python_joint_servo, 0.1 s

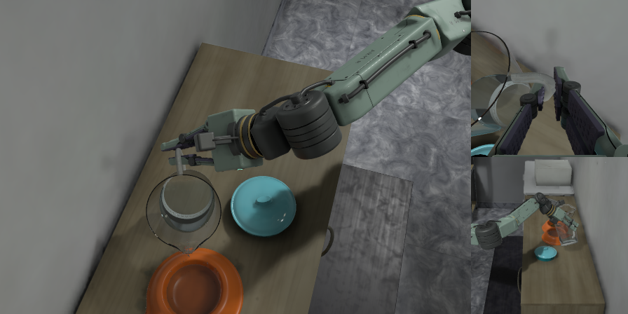R joints -2 104 -84 100 58 -66 -149, 658 550 178, 55 58 -60, 83 -31 46, 11. Torso joints 572. Camera 271 646 830, 44 -23 -87, -49 -87 -2
arm.servo_j([-0.041, 1.810, -1.474, 1.745, 1.004, -1.150, -2.604])
arm.gripper.move(0.011)
torso.move(0.572)

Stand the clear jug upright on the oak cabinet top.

arm.servo_j([0.056, 1.781, -1.428, 1.775, 1.047, -1.165, -2.554])
arm.gripper.move(0.000)
